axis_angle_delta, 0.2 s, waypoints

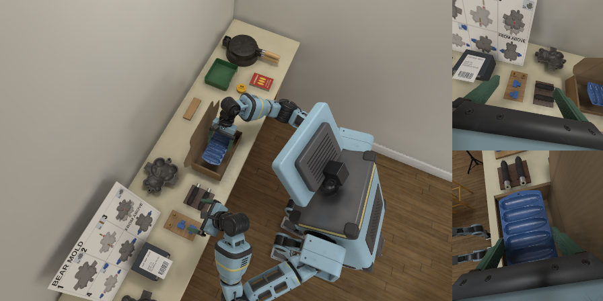R 619 -83 109, 2 52 -85, 100 -2 1, 92. L 547 286 235, 73 0 -69, -1 -100 0, 110. Base. Camera 387 495 1399, 13 -40 -91, -92 -40 4

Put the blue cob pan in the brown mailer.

right position: 0.4 0.2 -3.1; rotation: 1.00 -0.03 -0.02 0.4; gripper: 8.2
left position: 0.0 0.0 0.0
base: 0.0 0.0 0.0
